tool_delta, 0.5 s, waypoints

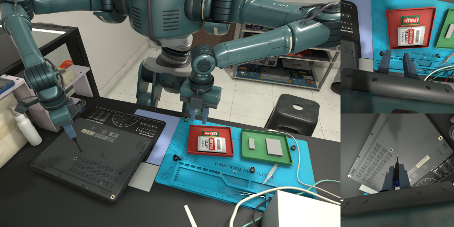R -333 494 468, 1 100 2, -51 -1 86, 10. L 76 474 500, 1 100 1, 92 0 -38, 28. Base. Camera 625, -2 67 74, 100 3 0

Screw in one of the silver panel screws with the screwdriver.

R500499500500500364490 L500500500 B500500500
